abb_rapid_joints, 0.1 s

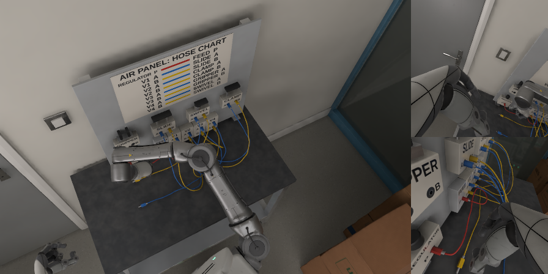R joints 113 35 -104 70 -81 99 -15, 681 -107 136, 35 5 -94, -30 -94 -16, 14, tips 16 30 122, 18 72 124, 7 47 80, -11 43 71. L joints 99 110 -61 108 -53 60 -115, 463 279 448, 15 -80 -59, -97 -24 8, 13, tips 16 -30 122, 18 -72 123, 7 -47 80, -11 -43 71. Torso joints 525. Base. Camera 9 137 1598, 36 -35 -87, -66 -75 2
T_ROB_R: MoveAbsJ [112.7,35.2,-103.9,70.4,-81.5,98.7,-14.9], vmax, fine, tool0;
T_ROB_R: g_MoveTo 13.6;
T_ROB_R: Set_thumb [16.2,29.7,122.5];
T_ROB_R: Set_index [17.6,71.9,123.9];
T_ROB_R: Set_middle [6.5,47.0,80.1];
T_ROB_R: Set_ring [-10.6,43.1,71.1];
T_ROB_L: MoveAbsJ [99.3,109.9,-60.9,108.2,-53.0,60.3,-115.3], vmax, fine, tool0;
T_ROB_L: g_MoveTo 13.1;
T_ROB_L: Set_thumb [16.2,-29.9,122.5];
T_ROB_L: Set_index [18.1,-71.6,123.4];
T_ROB_L: Set_middle [7.0,-46.8,79.8];
T_ROB_L: Set_ring [-10.9,-43.4,71.0];
Set_torso [524.6];
Set_base [0.0,0.0,0.0];

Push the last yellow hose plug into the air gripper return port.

T_ROB_R: MoveAbsJ [109.6,26.9,-106.0,62.1,-83.3,99.6,-15.4], vmax, fine, tool0;
T_ROB_R: g_MoveTo 13.4;
T_ROB_R: Set_thumb [16.6,29.1,121.9];
T_ROB_R: Set_index [17.8,71.7,123.4];
T_ROB_R: Set_middle [6.4,46.6,79.8];
T_ROB_L: MoveAbsJ [99.3,109.9,-60.9,108.2,-52.9,60.3,-115.3], vmax, fine, tool0;
T_ROB_L: g_MoveTo 13.0;
T_ROB_L: Set_thumb [16.5,-29.8,122.5];
T_ROB_L: Set_middle [7.0,-46.9,79.3];
T_ROB_L: Set_ring [-11.0,-44.2,70.5];
Set_base [0.2,-0.1,0.0];
